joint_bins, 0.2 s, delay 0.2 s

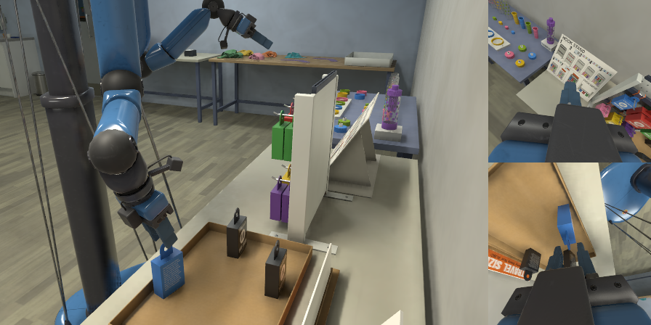R joints 84 -4 92 18 -102 54, 175 -486 879, 27 26 -93, -69 73 0, 30. L joints -3 -9 141 0 -75 5, 511 194 1196, 84 -4 -54, 0 -100 8, 0. Torso joints 833. Base. Camera 258 -1136 1301, 12 92 -38, 99 -13 0

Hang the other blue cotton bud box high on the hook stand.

128 129 123 128 132 127 81 128 128 128 128 128 128 1 128 128 128 128
